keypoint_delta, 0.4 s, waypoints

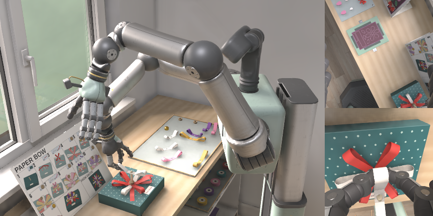R -194 1034 1514, 21 98 6, 40 -15 91, 1, tips 0 -8 144, 23 78 145, 0 11 146, -23 78 145. L -250 617 1120, -37 90 -23, -52 0 85, 126, tips 0 76 145, 23 -74 147, 0 -74 147, -23 -74 147. Base. Camera 1167, 0 45 89, 100 1 0

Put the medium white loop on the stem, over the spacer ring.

R500505500498500496501499504t500499500i500500500m500501500r500500500 L500500500 B500500500
